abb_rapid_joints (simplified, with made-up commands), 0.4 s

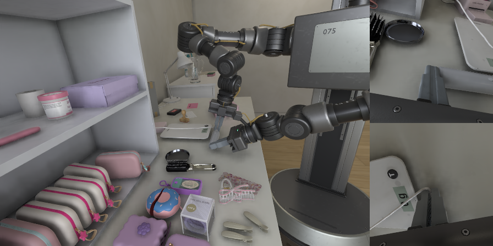R joints 107 48 -132 141 -76 -22 -25, 358 -388 26, 12 -23 -97, -40 88 -26, 3. L joints 73 -14 -113 73 0 -23 -92, 497 -319 24, 34 -84 -42, -93 -37 0, 0. Torso joints 553. Camera 995 17 368, -67 -64 -38, -65 75 -10
T_ROB_R: MoveAbsJ [106.6,48.1,-131.5,141.2,-76.4,-22.1,-25.0], v10, fine, tool0;
T_ROB_R: g_MoveTo 3.0;
T_ROB_L: MoveAbsJ [72.6,-13.8,-112.9,73.2,-0.3,-22.8,-91.8], v10, fine, tool0;
T_ROB_L: g_MoveTo 0.0;
Set_torso [553.4];

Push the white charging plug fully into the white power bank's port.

T_ROB_R: MoveAbsJ [106.5,47.9,-131.4,140.9,-76.4,-21.9,-25.1], v10, fine, tool0;
T_ROB_R: g_MoveTo 0.1;
